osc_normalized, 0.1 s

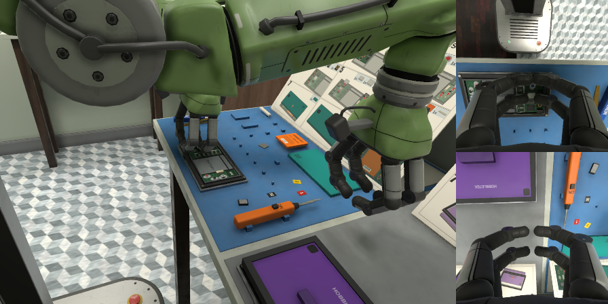R 455 -266 85, 0 0 -100, 0 100 0, 6, tips 18 -11 131, 18 11 131, -18 11 130, -18 -11 131. L 304 40 19, -17 5 -98, 0 100 5, 0, tips 19 8 130, 18 -6 130, -18 -13 131, -18 11 131. Base. Camera 147 -485 350, 36 77 -53, 92 -39 6

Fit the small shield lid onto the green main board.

[0.000, 0.000, 0.000, 0.000, 0.000, 0.000, 0.91, 0.000, 0.000, 0.000, 0.000, 0.000, 0.000, 0.000, 0.000, 0.000, 0.000, 0.000, 0.000, -0.002, -0.001, -0.007, 0.008, 0.006, 0.000, 1.00, 0.000, 0.000, 0.000, 0.000, 0.000, 0.000, 0.000, 0.000, 0.000, 0.000, 0.000, 0.000, 0.000, 0.000, 0.000]
